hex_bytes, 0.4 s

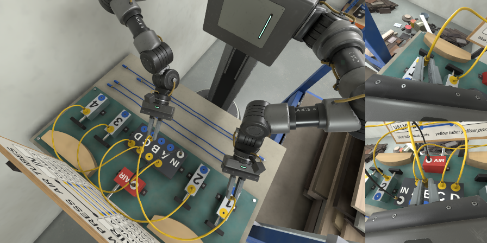R -70 613 224, -22 52 -82, -97 0 26, 11. L 201 613 27, -22 53 -82, -97 0 26, 12. Base. Camera 768, 6 91 42, 100 -7 0

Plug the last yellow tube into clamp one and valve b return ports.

6157DF8B67FD7FC809FFD60D7E48BB8018147F5FFF800800800
